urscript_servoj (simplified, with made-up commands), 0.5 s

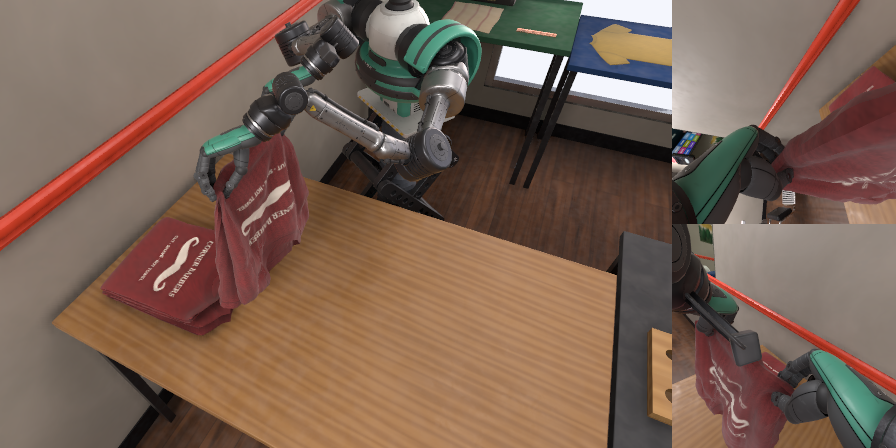R joints 91 -22 -63 71 22 -111 104, 481 220 1217, 33 26 -91, 84 -52 16, 4, tips 21 41 123, 25 60 126, 5 59 126, -13 53 122, -28 54 109. L joints 73 45 -31 80 54 -78 -27, 650 347 1215, 37 31 -88, -81 57 -14, 2, tips 16 -42 122, 24 -60 125, 3 -60 125, -13 -56 123, -27 -56 109. Torso joints 311. Base. Camera 730 952 1746, -31 -60 -74, -87 49 -3
right: servoj([1.5931, -0.3809, -1.0994, 1.2340, 0.3867, -1.9298, 1.8086])
right: rq_move(245)
right: set_thumb([0.021, 0.041, 0.123])
right: set_index([0.025, 0.060, 0.126])
right: set_middle([0.005, 0.059, 0.126])
right: set_ring([-0.013, 0.053, 0.122])
right: set_little([-0.028, 0.054, 0.109])
left: servoj([1.2798, 0.7794, -0.5381, 1.4037, 0.9394, -1.3530, -0.4715])
left: rq_move(248)
left: set_thumb([0.016, -0.042, 0.122])
left: set_index([0.024, -0.060, 0.125])
left: set_middle([0.003, -0.060, 0.125])
left: set_ring([-0.013, -0.056, 0.123])
left: set_little([-0.027, -0.056, 0.109])
set_torso([0.311])
set_base([0.000, 0.000, 0.0000])

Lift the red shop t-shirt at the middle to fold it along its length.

right: servoj([1.7792, -0.3098, -1.2306, 1.2932, 0.7475, -2.0080, 1.9915])
right: rq_move(255)
right: set_thumb([0.020, 0.072, 0.106])
right: set_index([0.020, 0.038, 0.117])
right: set_middle([0.004, 0.049, 0.121])
right: set_ring([-0.013, 0.052, 0.122])
left: servoj([1.2584, 0.8059, -0.5114, 1.5043, 1.0249, -1.4387, -0.4525])
left: rq_move(255)
left: set_thumb([0.019, -0.070, 0.108])
left: set_index([0.020, -0.041, 0.118])
left: set_middle([0.004, -0.050, 0.121])
left: set_ring([-0.013, -0.054, 0.122])
set_torso([0.309])
set_base([0.000, 0.000, 0.0003])
